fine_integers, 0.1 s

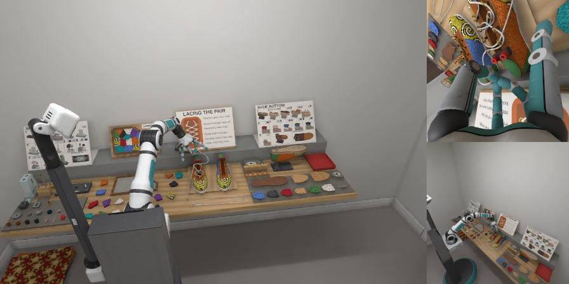R 695 -265 184, -10 -47 -88, 100 -4 -9, 1, tips 0 -9 133, 95 -31 143, 5 4 131, -7 7 133, -88 -29 145. Base. Camera -833 -279 1203, 85 -6 -53, -10 -99 -5
69541,-26478,18363,20022,19676,-5928,67,0,-856,13317,9495,-3075,14323,503,424,13097,-671,724,13331,-8824,-2875,14521,0,0,0

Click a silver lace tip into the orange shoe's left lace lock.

68526,-26257,18841,18311,19131,-8499,0,0,594,11819,9963,-3206,14031,-196,-177,12498,279,-476,12031,-8890,-2866,14529,4,5,3
